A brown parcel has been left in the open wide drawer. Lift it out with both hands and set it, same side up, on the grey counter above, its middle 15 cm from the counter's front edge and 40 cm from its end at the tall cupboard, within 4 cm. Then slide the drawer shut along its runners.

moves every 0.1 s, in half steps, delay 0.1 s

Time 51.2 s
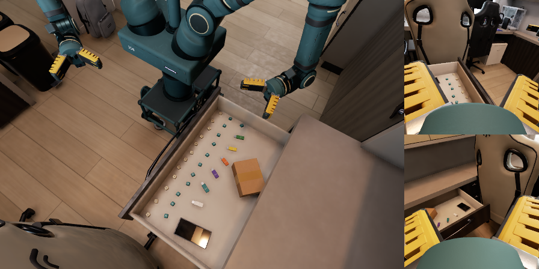C565 R407626365541507409409500459087e377543438 L543630344413507452452499588087e564547386

hold
R500506500 L500506500
R500520500e500518500 L500518500e500518500
R500536500e500536502 L500536500e498536500
R500548500e500546500 L500548500e500546500
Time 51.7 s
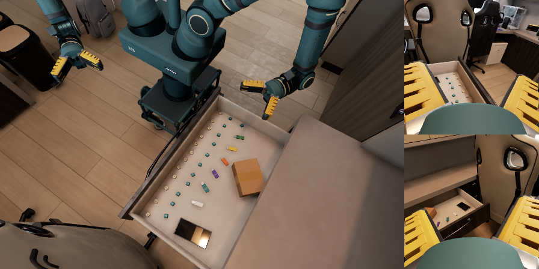C565 R407629365541507409409500459087e377545437 L543633345413507452452499588087e565549385

R500548500e498548496 L500548500e504548498
R500548500e496546496 L500548500e504546498
R500538500e500540502 L500540500e498540500
R500522500e507526511 L500522500e492526503
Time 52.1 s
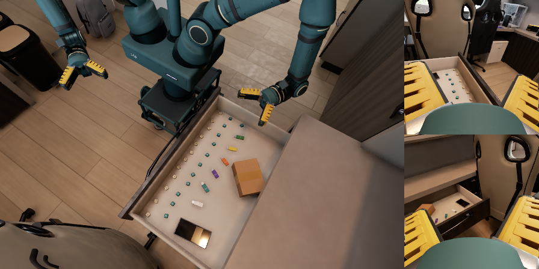C565 R407639365541507409409500459087e376555437 L543644344413507452452499588087e565559385

L500506500
hold
hold
hold
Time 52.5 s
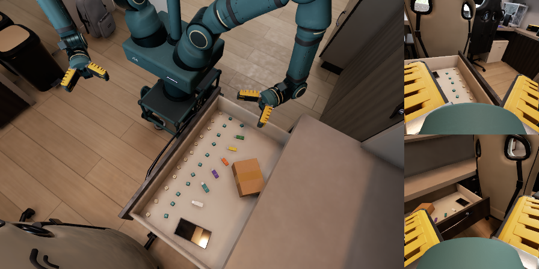C565 R407641365541507409409500459087e377558438 L543645344413507452452499588087e564562386

hold
R508504497 L501506494504498496496
R519508494500498502500 L501512486511494491489
R533512489502494504500 L500518478517492486500
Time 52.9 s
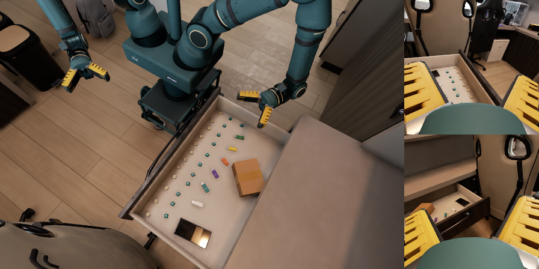C565 R408641365541507409409500459087e377559437 L543646344413509451451498587087e564562385

R543516488501492506500 L499524470522490480480
R552520485501492506500 L498530464524490476500
R558522482501492508500 L498532462524488476488
R562524482501490510500 L496532459525486474500
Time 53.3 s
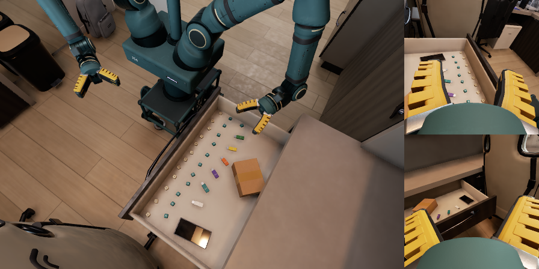C565 R417645362546510412411496454087e378561431 L543652337420530449444492582065e560559385

R564524482501488510500 L496534459523488472487
R562524482501488510500 L494534459523488472500
R564526482503486510500 L492534457521486472487
R566528482503486512500 L490536455521484472500
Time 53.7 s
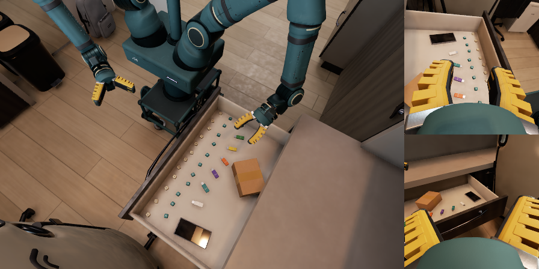C565 R431650358552514416416490446087e382564421 L542659328433554449435490575045e555556383

R562528482503486512496 L490536455521484472484
R562528484503486512500 L490536455519484472500
R564528484501486512489 L488536455517484470487
R564530484501484512500 L488538455517482470500
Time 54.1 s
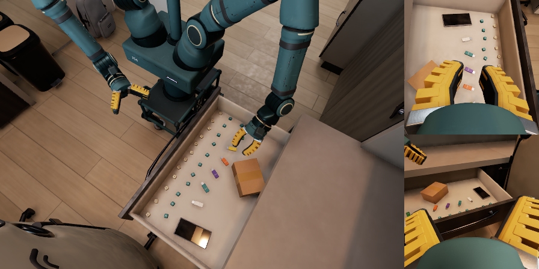C565 R445656354559520422424484438086e389567411 L540667318452573451425494566022e552556379

R564530484503484512488 L488538455517480472491
R560530484503484514500 L488538457515480471500
R562530484503484514485 L488536457513480469490
R562530484503486514500 L488536457513480471500
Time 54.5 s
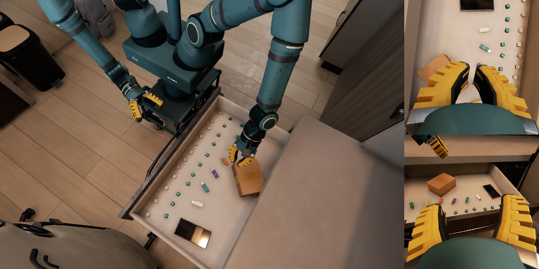C565 R459663351566527430434477429065e397571403 L537675308475586456416504554005e549559372

R560530486503486512486 L488536459513480471500
R562532486503484512500 L490536459511478471500
R562534486503484512487 L490534459511478471500e487540448
R562534486501484514500 L490532461509478471500e483542448
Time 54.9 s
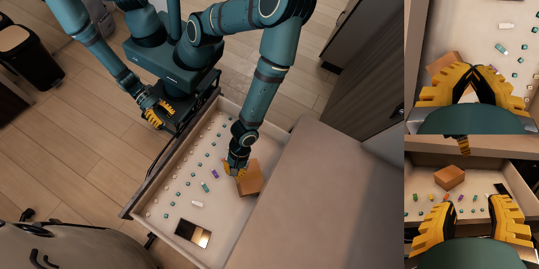C565 R472670348571535438445473421042e407575396 L535683299501593462411518542000e547565362

R560534486501486514487 L492532463509478469500
R559536488503486512500 L491532465509478469500
R559536488503486512485 L493532467509478471500
R559536488503486512500 L493532469507476471500
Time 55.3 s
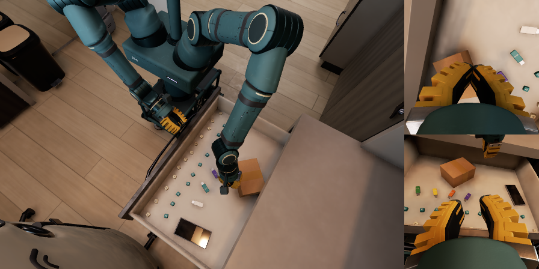C565 R485677345573543447456469416022e418579390 L533690292526592471411535529000e542574351

R559536488501488512492 L495530469507476471500
R557538488501488510500 L495528471507478471500
R559538488501488510493 L497528474507478471500
R557536488501490508500 L498528478505478470500
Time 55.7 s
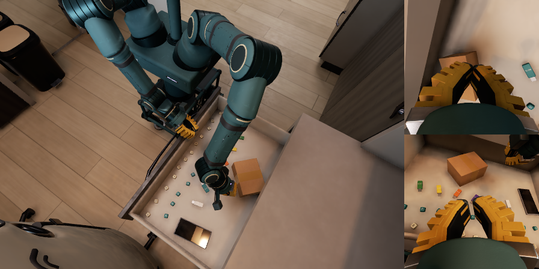C565 R498685342574549454467467412003e429585385 L532697285549585483416552517000e533586340

R559538490501490508500 L498526480505478470500
R557540490501492508500 L500526480505478468500
R557540490501494506500 L500526480505476470500
R553538489 L504524484505476470500
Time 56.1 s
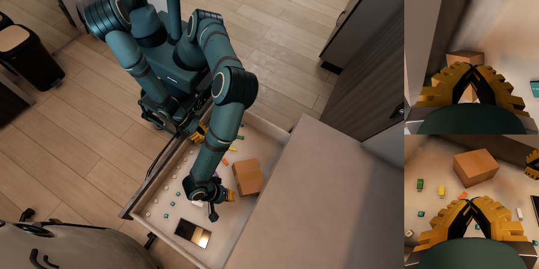C565 R511694340574554460476466409000e439593382 L532702281569572496428569506000e523600332

R551536491 L503522486505478470500
R545532492 L505522488505478472500
R539530494 L507522491503476472500
R535526495 L509520493503478472500
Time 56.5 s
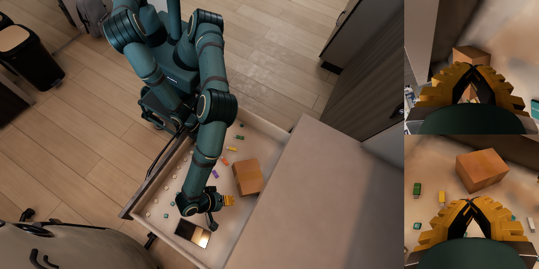C565 R521701338574554461477466409000e448601381 L533707278582556512444582497000e513617327

R531524495 L509518495502480476500
R527518495 L508512497502484482500
R518514498 L506508499501490486500
R510508499 L502504500501494492500
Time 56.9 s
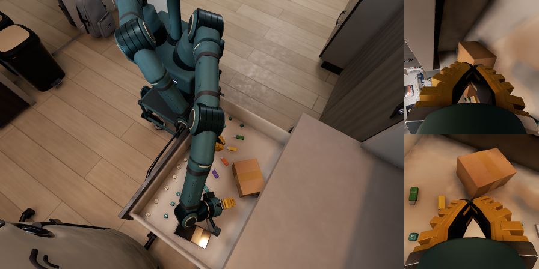C565 R528706337574554460476466409000e454607381 L534710277587543525458590492000e507634327

hold
L500500500500500500500
hold
R502502500 L502502498
R514512497 L512514497
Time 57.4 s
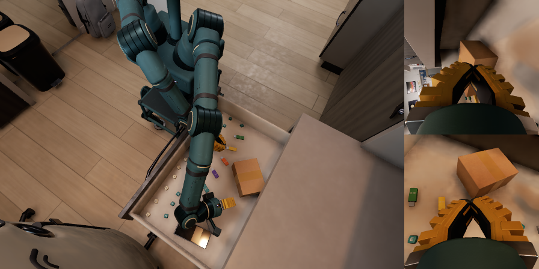C565 R528707337574554460476466409000e455608381 L534711277587540527460591492000e506637328

R531524493 L526528497
R547538493 L543540496
R555544493 L552544499
R560548498 L560540502
